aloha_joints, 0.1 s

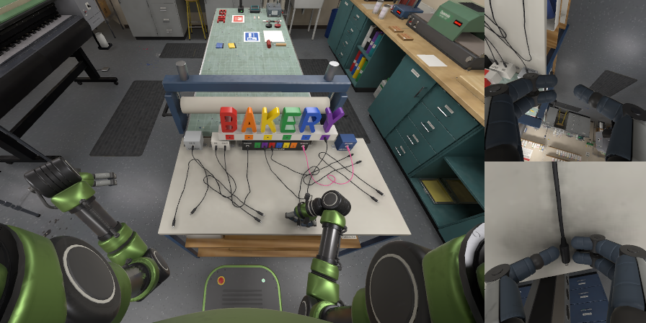R joints 21 -14 114 41 -106 90, 352 -252 0, -5 2 -100, -20 -98 -1, 15, tips 0 -16 128, 12 16 130, -12 16 131. L joints 43 7 134 -11 -104 -120, 424 488 243, 49 -12 -87, -10 98 -19, 21, tips 0 20 130, 12 -18 131, -12 -18 131. Torso joints 654. Base. Head 0 55. Camera 102 2 829, 57 0 -82, 0 -100 0
[0.745, 0.125, 2.334, -0.195, -1.809, -2.101, 0.16, 0.000, 0.020, 0.130, 0.012, -0.018, 0.131, -0.012, -0.018, 0.131, 0.374, -0.249, 1.982, 0.719, -1.846, 1.579, 0.12, 0.000, -0.016, 0.128, 0.012, 0.016, 0.130, -0.012, 0.016, 0.131, 0.654, 0.000, 0.000, 0.000, -0.001, 0.960]

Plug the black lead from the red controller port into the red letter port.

[0.742, 0.127, 2.335, -0.197, -1.813, -2.101, 0.16, 0.000, 0.020, 0.130, 0.012, -0.018, 0.131, -0.012, -0.019, 0.131, 0.372, -0.248, 1.965, 0.711, -1.839, 1.575, 0.07, 0.000, -0.013, 0.130, 0.012, 0.011, 0.131, -0.012, 0.011, 0.131, 0.654, 0.000, 0.000, 0.000, -0.001, 0.960]
